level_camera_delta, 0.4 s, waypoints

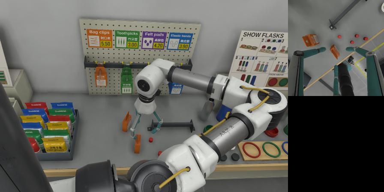R 59 782 555, 0 100 0, 39 0 -92, 81, tips 0 -47 200, 40 23 200, -41 23 200. Base. Camera 925, 6 72 70, 100 -9 0

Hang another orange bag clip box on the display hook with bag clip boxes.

R506576491499496500501i500500500m500501500 B500500500
